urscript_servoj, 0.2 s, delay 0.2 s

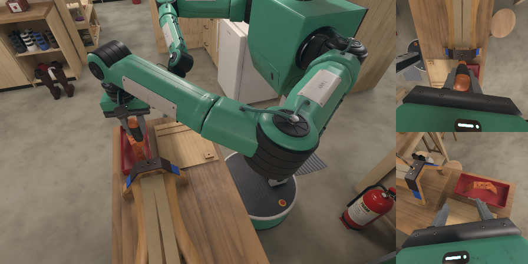R joints 91 28 -105 117 44 -62 -103, 576 1 237, 57 31 -76, 47 -88 0, 66. L joints 96 39 -85 87 -86 99 128, 654 225 368, -1 0 -100, 98 -18 -1, 29. Torso joints 774. Base. Camera 583 676 798, -16 -67 -73, -96 26 -3
servoj([1.5842, 0.4944, -1.8289, 2.0495, 0.7617, -1.0771, -1.8044]) # right
rq_move(103) # right
servoj([1.6759, 0.6730, -1.4856, 1.5097, -1.4937, 1.7323, 2.2323]) # left
rq_move(187) # left
set_torso([0.774])
set_base([0.000, 0.000, 0.0000])

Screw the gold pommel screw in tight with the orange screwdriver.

servoj([1.5827, 0.4940, -1.8296, 2.0482, 0.7603, -1.0761, -1.8045]) # right
servoj([1.6654, 0.6800, -1.4766, 1.5179, -1.4969, 1.7359, 1.3118]) # left
rq_move(224) # left
